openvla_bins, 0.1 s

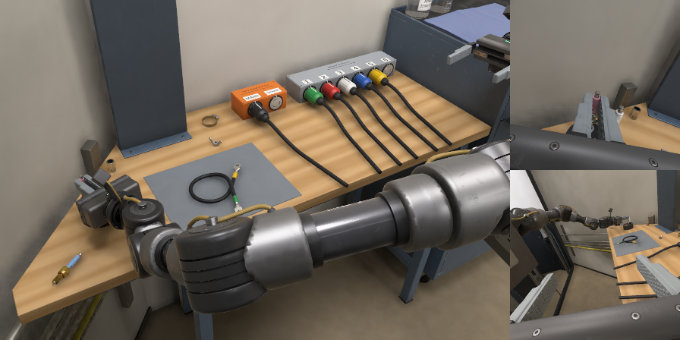R 490 -229 1081, -83 43 -36, -55 -48 68, 110. L -344 27 978, -73 -34 60, 68 -45 57, 9. Camera 728, 2 -78 -63

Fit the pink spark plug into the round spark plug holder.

128 128 128 128 128 128 255 128 130 129 128 128 128 0
